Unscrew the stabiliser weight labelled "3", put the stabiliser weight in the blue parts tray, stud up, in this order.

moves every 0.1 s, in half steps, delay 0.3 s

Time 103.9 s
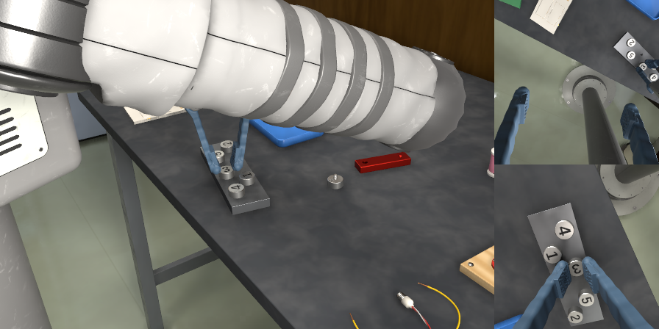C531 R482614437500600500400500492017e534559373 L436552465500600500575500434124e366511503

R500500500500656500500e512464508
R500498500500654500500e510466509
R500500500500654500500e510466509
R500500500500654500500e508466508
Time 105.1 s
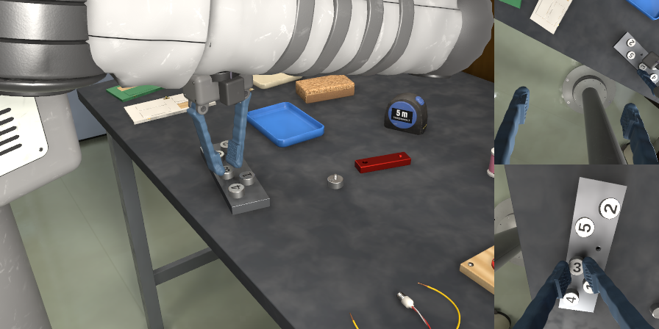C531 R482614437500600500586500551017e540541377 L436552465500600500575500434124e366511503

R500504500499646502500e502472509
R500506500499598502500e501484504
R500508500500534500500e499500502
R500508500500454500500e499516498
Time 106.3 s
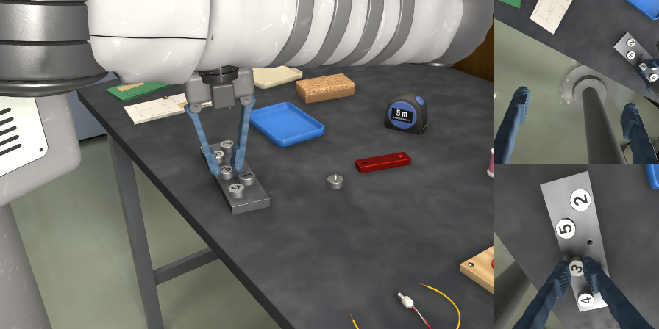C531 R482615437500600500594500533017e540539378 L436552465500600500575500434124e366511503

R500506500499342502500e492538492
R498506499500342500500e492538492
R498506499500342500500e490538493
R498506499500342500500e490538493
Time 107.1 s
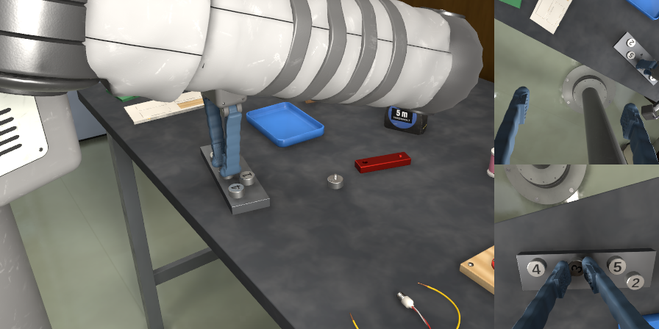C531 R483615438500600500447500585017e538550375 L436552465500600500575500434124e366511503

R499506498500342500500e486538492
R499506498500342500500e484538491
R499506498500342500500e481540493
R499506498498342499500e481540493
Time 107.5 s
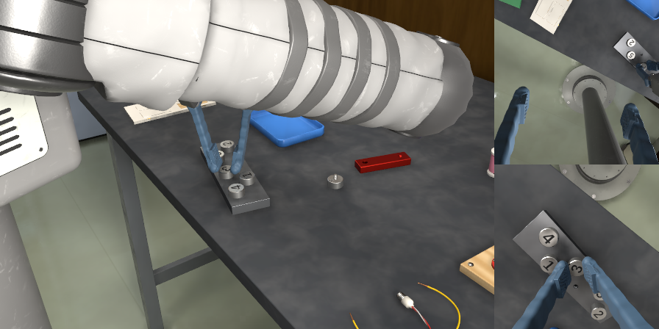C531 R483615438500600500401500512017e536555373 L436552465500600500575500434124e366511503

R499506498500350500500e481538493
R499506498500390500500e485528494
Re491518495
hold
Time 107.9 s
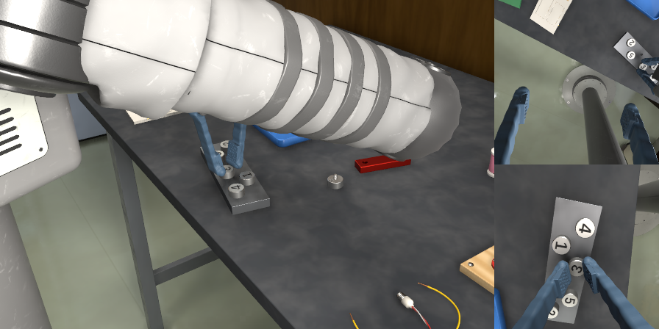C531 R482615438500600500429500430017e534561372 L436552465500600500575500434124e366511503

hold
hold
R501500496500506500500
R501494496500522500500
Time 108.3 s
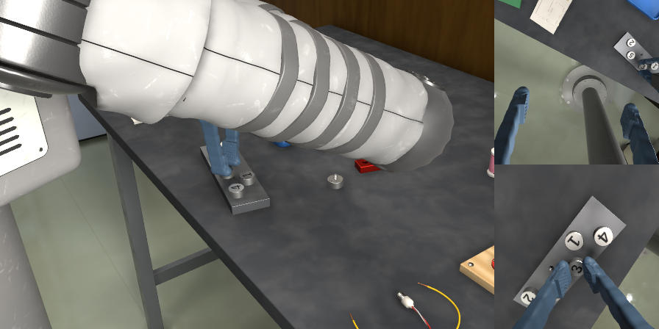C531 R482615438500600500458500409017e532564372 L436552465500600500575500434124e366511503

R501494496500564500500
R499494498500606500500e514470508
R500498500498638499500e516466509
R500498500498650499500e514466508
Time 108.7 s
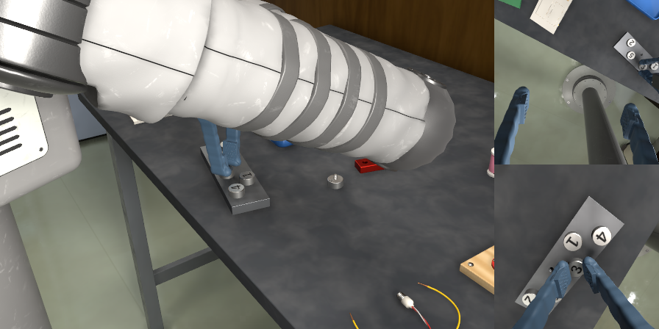C531 R483615437500600500452500412017e532564372 L436552465500600500575500434124e366511503

R502500501500654500500
R500500500500656500500
R500500500500656500500
R500500500500656500500e512464508
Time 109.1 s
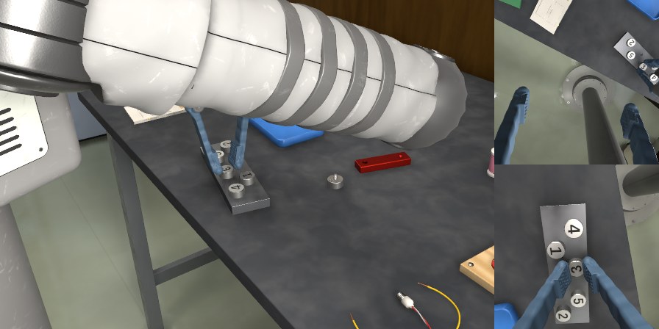C531 R482614437500600500405500470017e535558373 L436552465500600500575500434124e366511503

R500500500500656500500e510468507
R500500500500656500500e509470507
R499498502500656500500e508466508
R500500500500654500500e508466508
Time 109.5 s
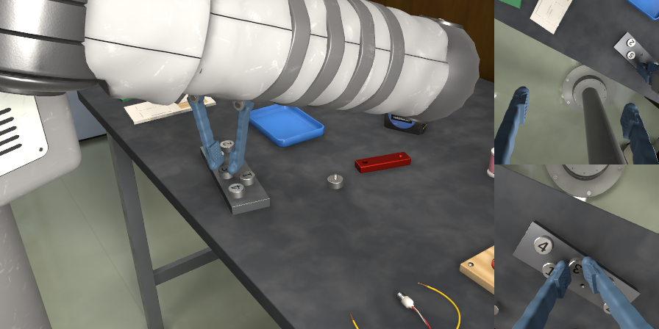C531 R482614437500600500417500556017e537552374 L436552465500600500575500434124e366511503

R500498500500654500500e508466508
R500500500500654500500
R500500500499656502500
R500500500500656500500
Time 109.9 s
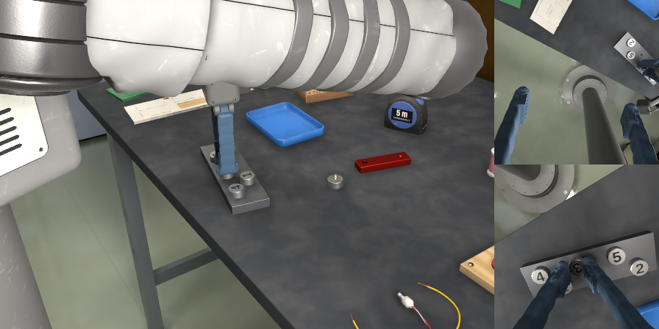C531 R482614437500600500492500600017e539547376 L436552465500600500575500434124e366511503

R500500500500656500500
R500500500500656500500e504468509
R500500500499656502500e502472507
R500500500499654502500e502472507
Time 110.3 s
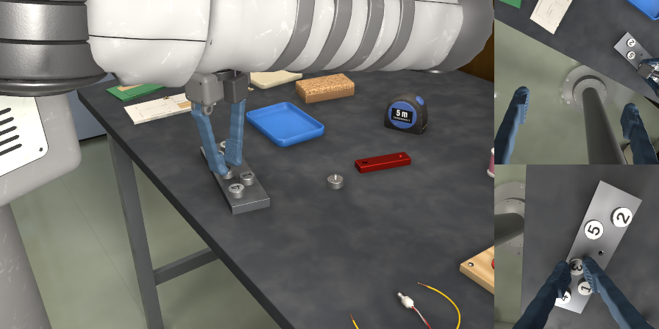C531 R483614437500600500573500569017e540540377 L436552465500600500575500434124e366511503

R500500500499654502500e502470509
R500504500500646500500e500472508
R500506500500598500500
R500510500500534500500
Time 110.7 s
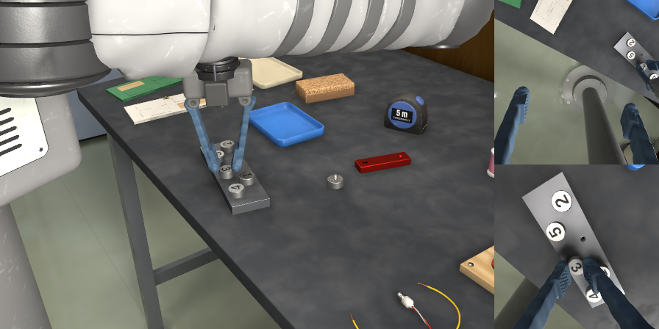C531 R482614437500600500599500486017e540535378 L436552465500600500575500434124e366511503

R500506500500454500500
R500506500500396500500
R501506498500360500500
R501506498500346500500e497540489
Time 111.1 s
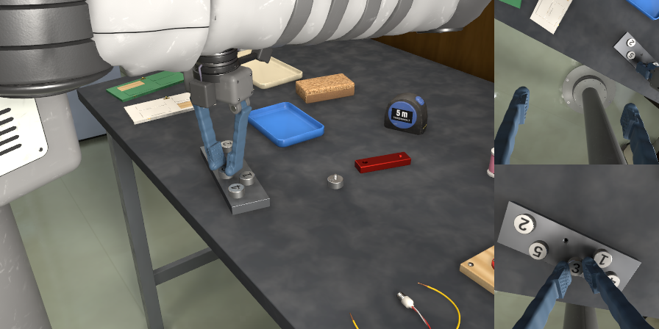C531 R482615437500600500580500441017e540532380 L436552465500600500575500434124e366511503

R499506498500342500500e496542491
R499506498498342499500e494540490
R499506498498342499500e494538492
R499506498500342500500
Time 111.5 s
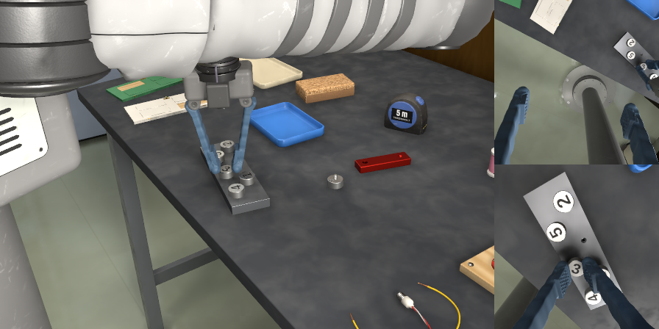C531 R483615438500600501599500512017e540535378 L436552465500600500575500434124e366511503

R499506498500342500500
R499506498500342500500
R499506498500342500500
R499506498500342500500e490540491
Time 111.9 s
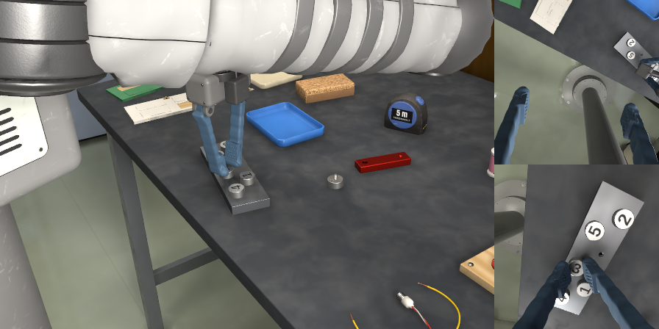C531 R483615438500600500553500585017e540541377 L436552465500600500575500434124e366511503

R499506498500342500500e491542489
R499506498500342500500e488542490
R499506498500342500500e488538492
R499506498498342499500e488538492
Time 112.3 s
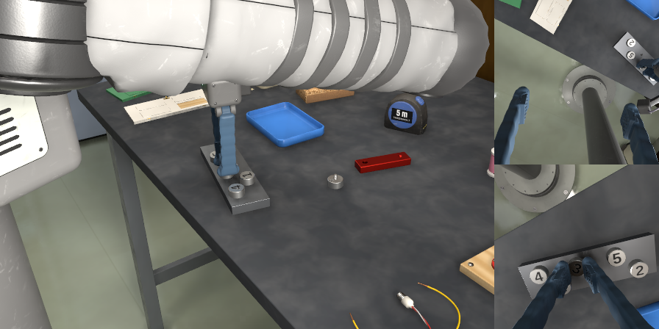C531 R483615438500600500467500594017e539546376 L436552465500600500575500434124e366511503

R499506498498342499500e488538492
R499506498500342500500e486538492
R499506498500342500500e486538492
R499506498500342500500e484540491
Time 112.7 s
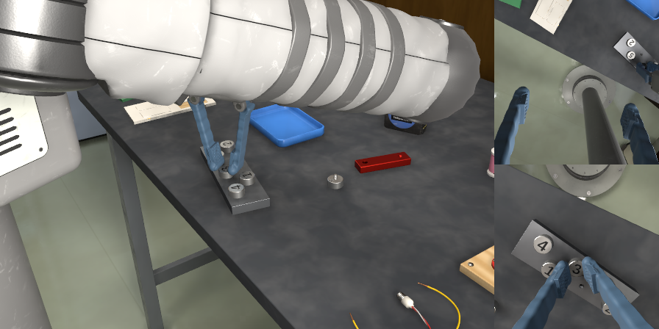C531 R483615438500600500406500534017e537552374 L436552465500600500575500434124e366511503

R499506498500340500500e482540491
R499506498500350500500e482538491
R501506498500390500500
hold
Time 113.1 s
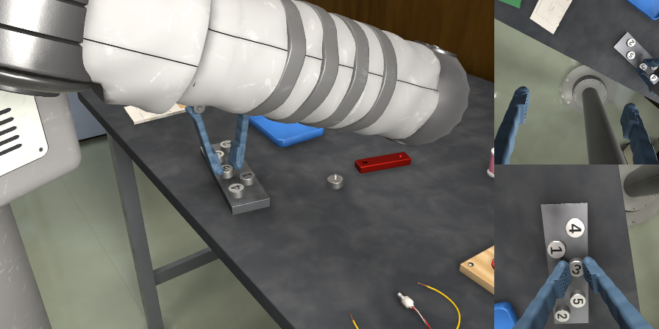C531 R483615438500600500415500448017e535557373 L436552465500600500575500434124e366511503

hold
hold
hold
hold
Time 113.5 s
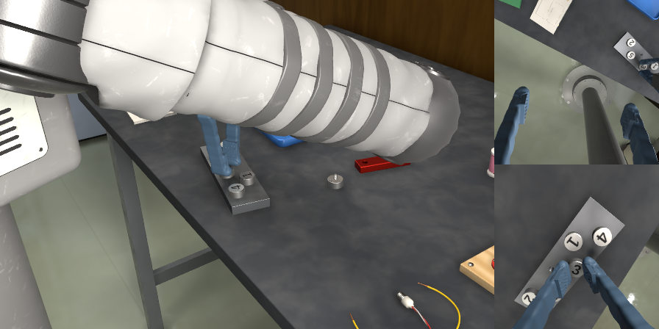C531 R483615438500600501457501410017e533562372 L436552465500600500575500434124e366511503

R499500498498506499500
R499494498498522499500
R499494498500564500500
R500494500500606500500
R500498500500638500500e515468506
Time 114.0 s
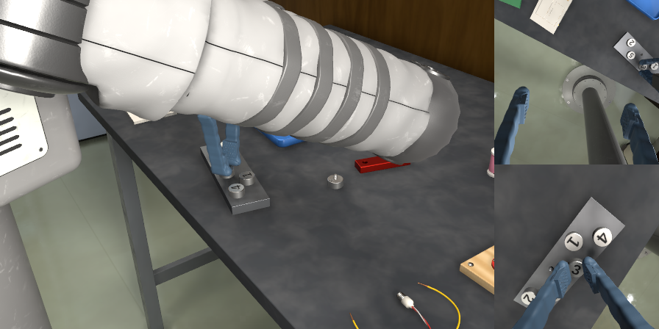C531 R483615437500600500456500410017e533562372 L436552465500600500575500434124e366511503

R502498501499650502500e513468506
R500500500500654500500e513470506
R502500501500656500500e513466506
R500500500500656500500e512464508
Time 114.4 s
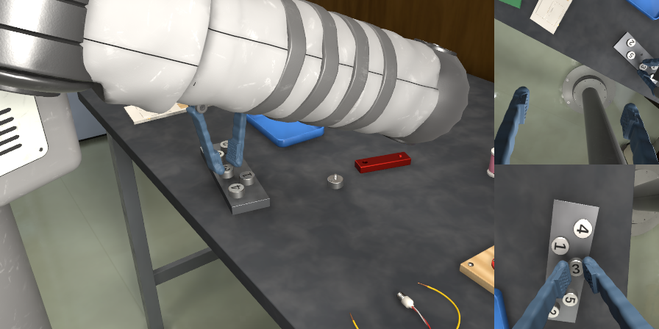C531 R482614437500600500414500450017e535557373 L436552465500600500575500434124e366511503

R500500500500656500500e512464508
R500500500500656500500e510464507
R499498502500656500500e508466508
R500500500500654500500
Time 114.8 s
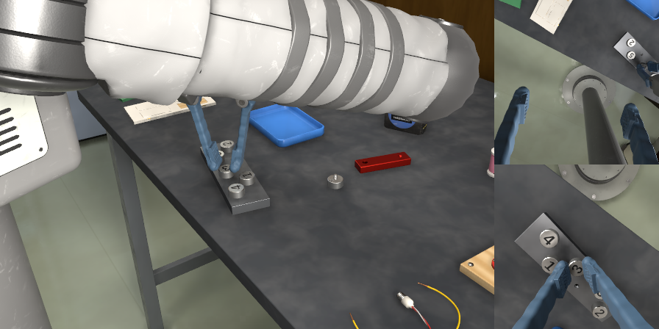C531 R483614437500600500407500536017e537552374 L436552465500600500575500434124e366511503

R500500500500654500500
R500500500500654500500
R500500500500656500500
R500500500500656500500e504468507
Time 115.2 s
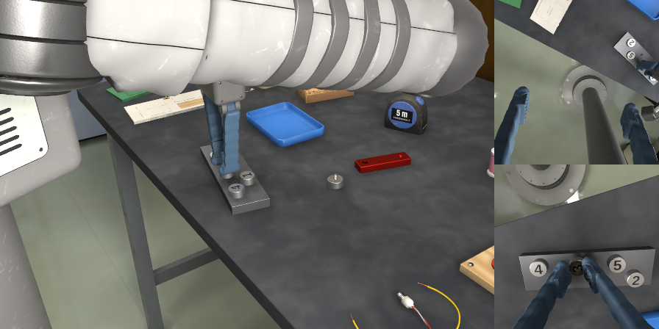C531 R483614437500600500470500595017e539546376 L436552465500600500575500434124e366511503

R500498500500656500500e504470507
R500500500499656502500
R500500500499654502500
R500500500499654502500
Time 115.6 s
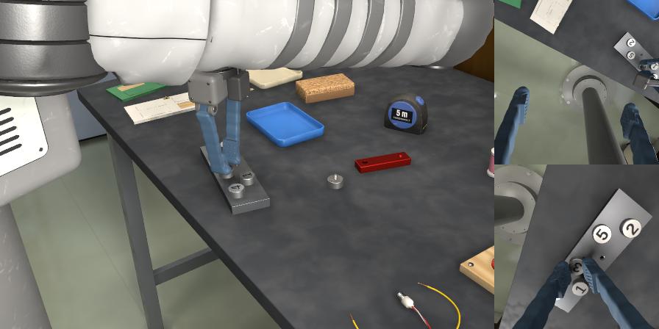C531 R483614437500600500556500583017e540540377 L436552465500600500575500434124e366511503

R500500500500654500500
R500500500500656500500e499468510
R500504500500646500500e500474508
R500506500500598500500e499488504
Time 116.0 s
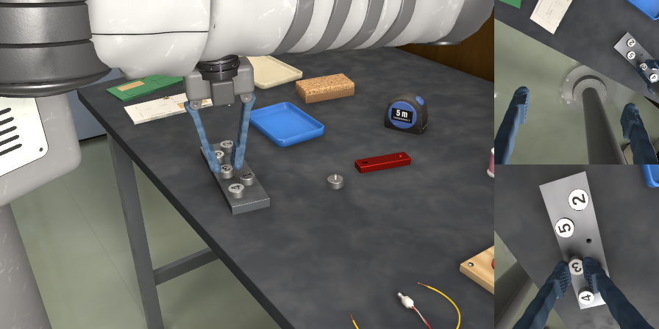C531 R483614437500600500600500509017e540534379 L436552465500600500575500434124e366511503

R500510500500534500500
R500508500500456500500
R500506500499396502500
R499506498499360502500
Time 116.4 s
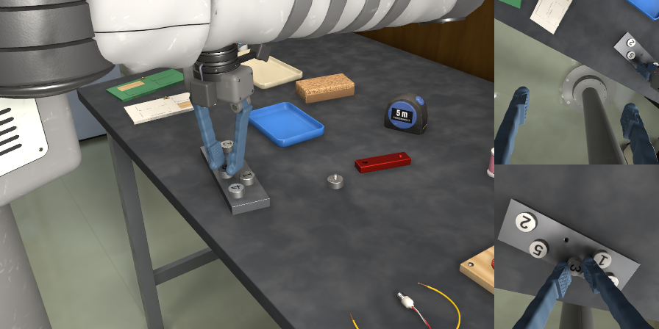C531 R483615437500600500580500440017e540529380 L436552465500600500575500434124e366511503

R499506498500346500500
R499506498500342500500e496540491
R499506498501342498500e496542493
R499506498498342499500e494542492
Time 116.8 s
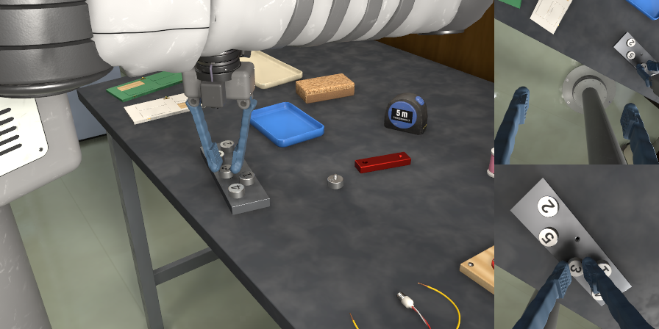C531 R483615438499600500599501489017e540532379 L436552465500600500575500434124e366511503

R499506498500342500500
R499506498500342500500
R499506498500342500500
R499506498501342498500
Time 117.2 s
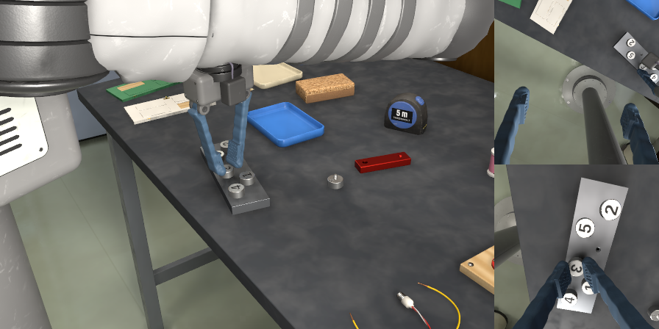C531 R483615438500600500571500571017e540538378 L436552465500600500575500434124e366511503

R499506498500342500500e492540492
R499506496500342500500e493542490
R501506496500342500500e491542487
R501506496500342500500e491540489
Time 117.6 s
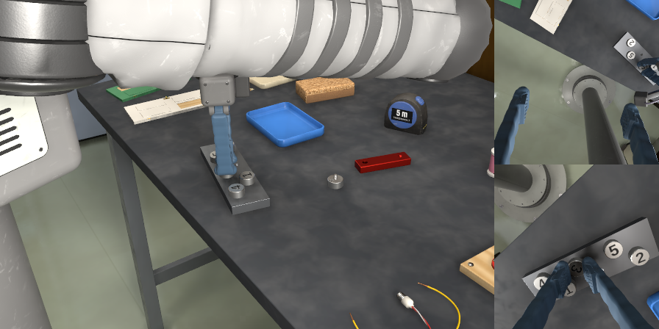C531 R483615438500600500489500599017e539542377 L436552465500600500575500434124e366511503

R501506496500342500500e491538489
R501506498500342500500e489538489
R501506498500342500500e489538489
R501506498500342500500e487540488
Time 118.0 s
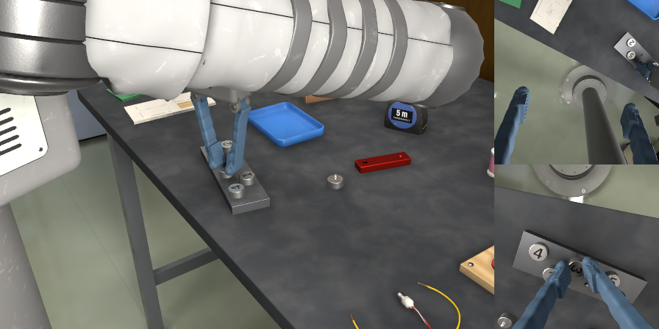C531 R482615438500600500416500554017e538548375 L436552465500600500575500434124e366511503

R501506498500340500500e487540488
R501506498500340500500e484540489
R501506498499350502500e484538489
R501506498499392502500e488530492
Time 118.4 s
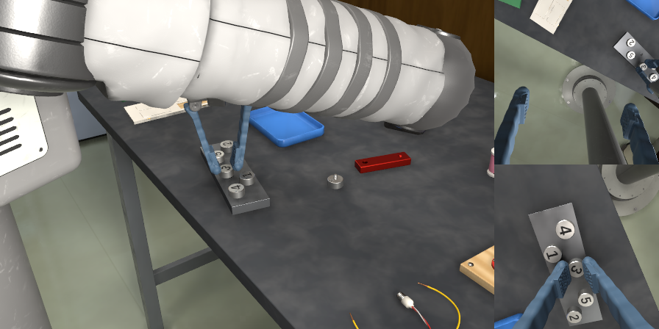C531 R482615437500600500405500468017e536554374 L436552465500600500575500434124e366511503

R499506498499440502500
hold
hold
hold
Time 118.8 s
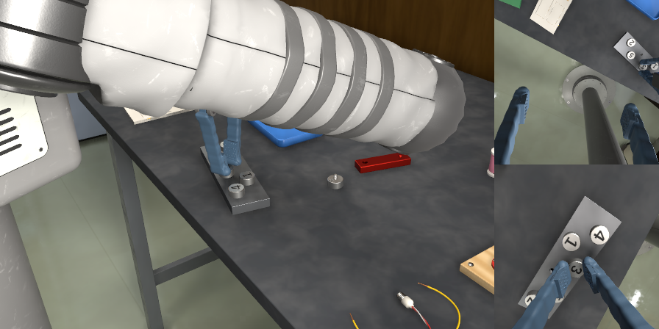C531 R483614437500600500454500411017e534559372 L436552465500600500575500434124e366511503

hold
R499500498498508499500
R499494498498522499500
R501494498498564499500
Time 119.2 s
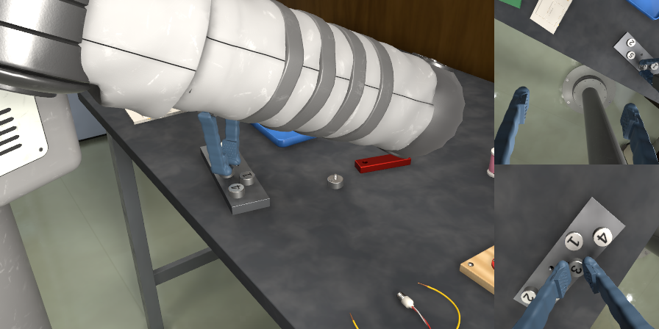C531 R483614437500600501458501409017e534560372 L436552465500600500575500434124e366511503

R500494500500606500500
R500498500500638500500e513468506
R500500500500650500500e513468506
R500500500499654502500e511468505
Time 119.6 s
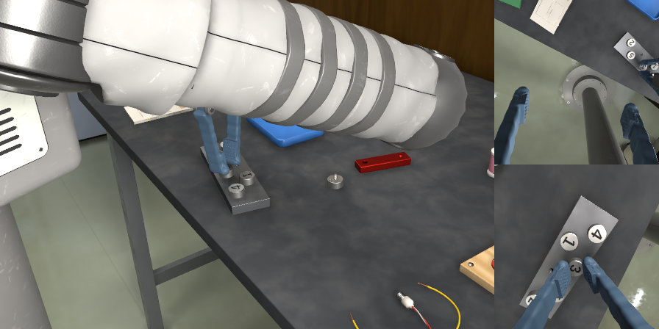C531 R482614437500600500441500419017e535558373 L436552465500600500575500434124e366511503

R502500501500656500500e513466506
R502498501500656500500
R500500500500656500500
R500500500500656500500
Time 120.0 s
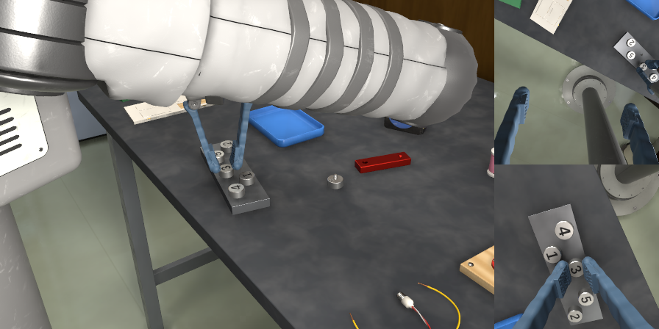C531 R482614437500600500400500492017e537553374 L436552465500600500575500434124e366511503

R500500500500656500500
R500500500500654500500e506468508
R500500500500654500500e504470507
R500498500500654500500e504472507
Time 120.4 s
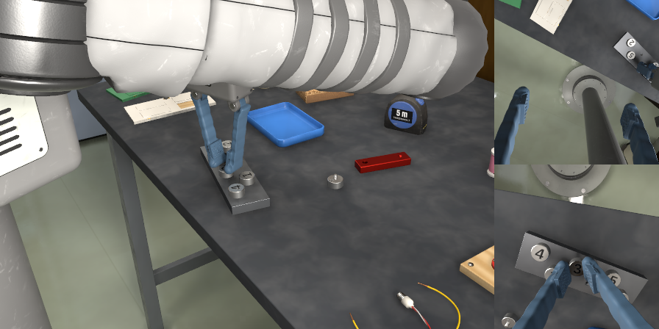C531 R482614437500600500432500573017e539546375 L436552465500600500575500434124e366511503

R500500500500656500500
R500498500500656500500
R500500500500656500500
R500500500499656502500
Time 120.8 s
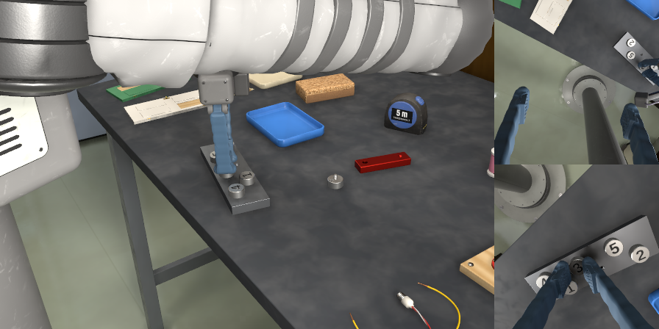C531 R483614437500600500514500599017e540541377 L436552465500600500575500434124e366511503

R500500500499656502500e502468509
R500500500499656502500e500470508
R500500500500654500500e499470510
R500502500500654500500e499468510
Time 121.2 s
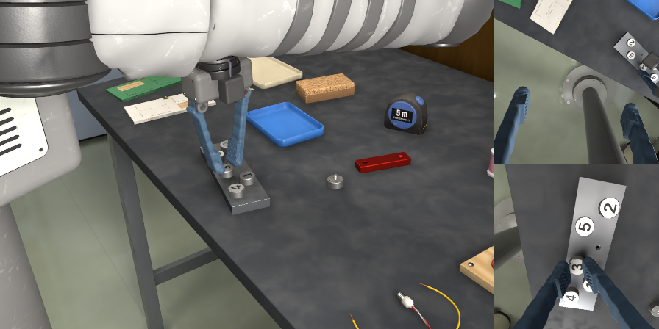C531 R482614437500600500586500551017e540535379 L436552465500600500575500434124e366511503

R500504500500644500500e497472510
R500506500500596500500
R500508500500534500500
R500508500500456500500
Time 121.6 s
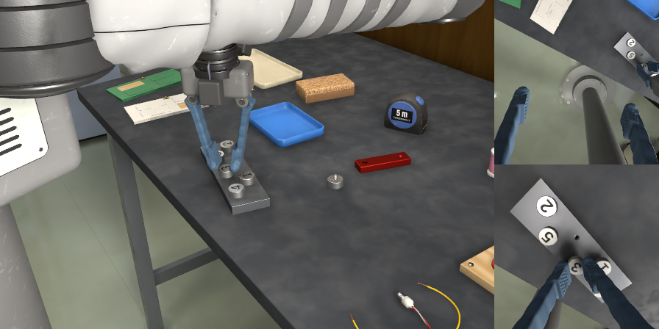C531 R483614437500600500594500465017e540529380 L436552465500600500575500434124e366511503

R500506500500398500500
R498506499500360500500
R499506498498346499500e499540489
R499506498498342499500
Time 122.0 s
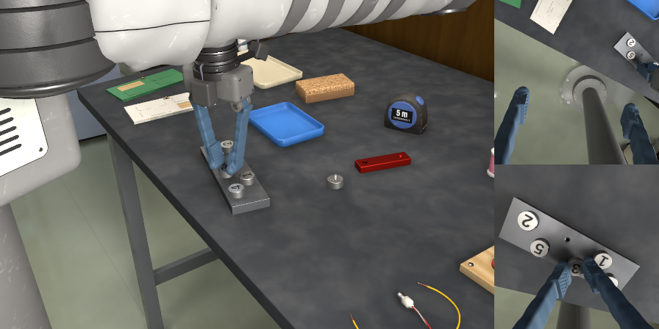C531 R483614437500600500587500451017e540528381 L436552465500600500575500434124e366511503

R499506498498342499500
R499506498500342500500
R499506498500342500500
R499506498500342500500e497540489
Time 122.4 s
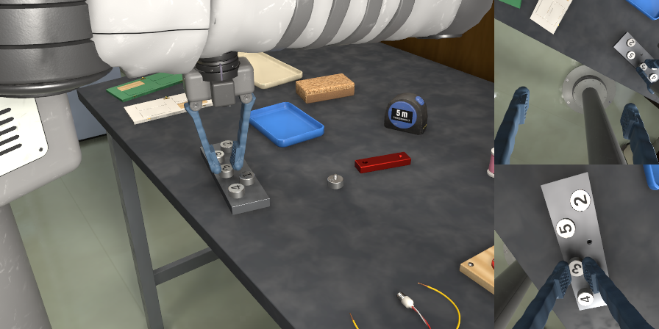C531 R483614438500600500594500533017e540533379 L436552465500600500575500434124e366511503

R499506498498342499500e494542490
R499506498498342499500
R499506498498342499500
R499506498500342500500
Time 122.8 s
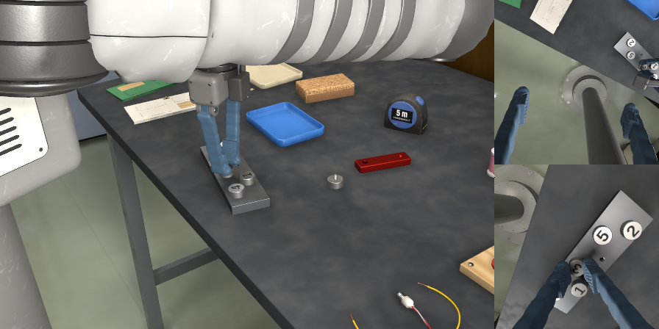C531 R483614438500600501533499594017e540538378 L436552465500600500575500434124e366511503

R499506498499342502500
R501506498500342500500e491540489
R499506498498342499500e490542491
R499506498498342499500
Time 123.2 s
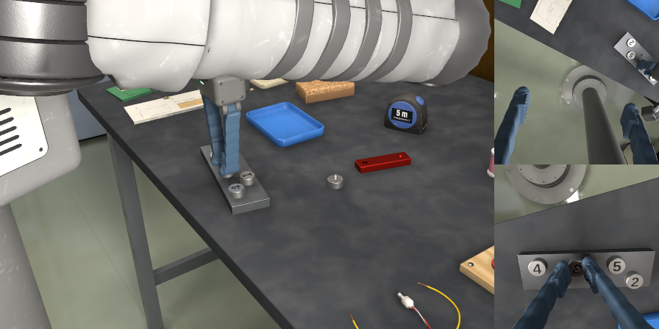C531 R482614438500600501447500585017e539543376 L436552465500600500575500434124e366511503

R499506498498340499500
R499506498500340500500
R499506498500342500500e487542488
R499506498500342500500e485544487
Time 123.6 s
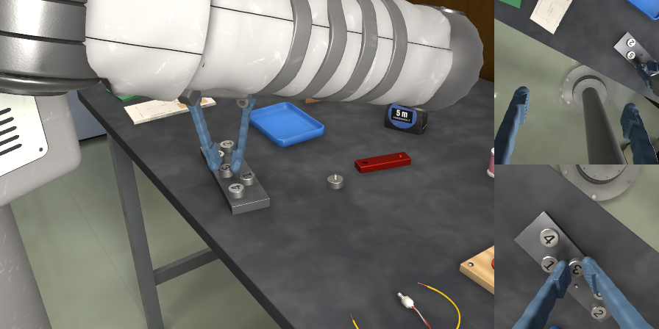C531 R483614438500600500401500512017e538549375 L436552465500600500575500434124e366511503

R500506500500350500500
R500506500499390502500
hold
hold
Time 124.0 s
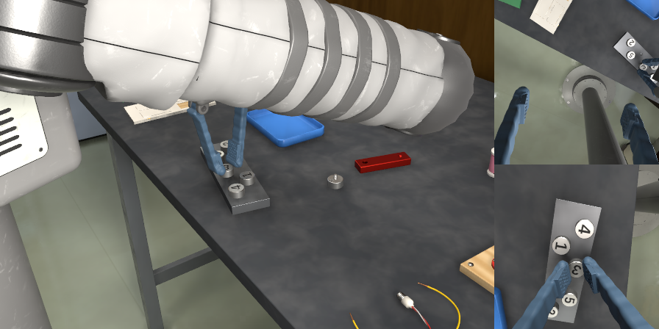C531 R483614437501600501429501430017e536555374 L436552465500600500575500434124e366511503

R499506498498494499500
hold
hold
hold
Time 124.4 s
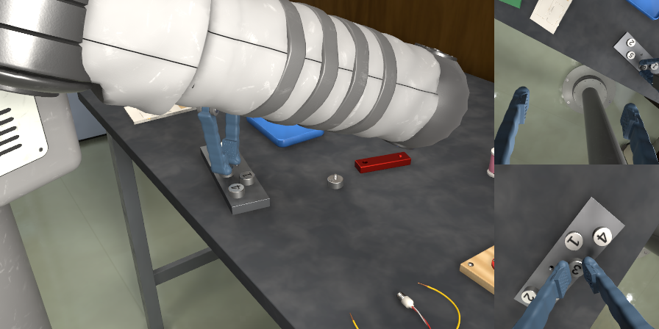C531 R483614438500600501458500409017e535558373 L436552465500600500575500434124e366511503

R499500498499506502500
R499494498499522502500
R501494498500564500500
R502494501500606500500
R502498501500638500500e512468508
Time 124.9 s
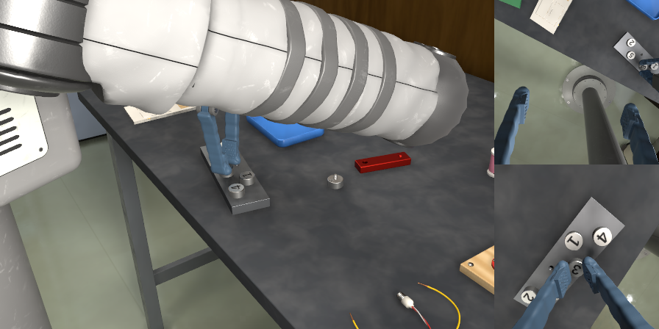C531 R482614437500600500458500409017e535558373 L436552465500600500575500434124e366511503

R500498500500652500500e510468507
R500500500500656500500
R500500500500656500500
R500500500499654502500
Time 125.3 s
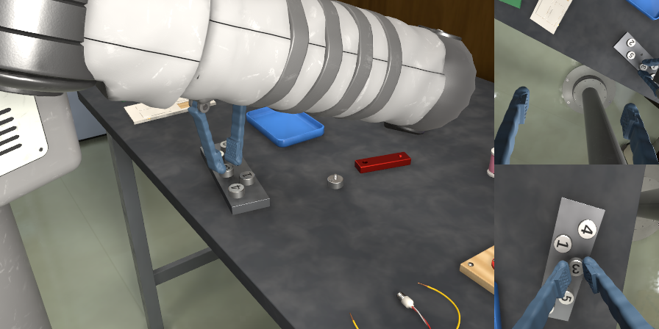C531 R482613437500600500420500440017e537553374 L436552465500600500575500434124e366511503

R500500500499654502500
R500500500500654500500e508468508
R500500500500656500500e506468510
R500500500500656500500e504470509
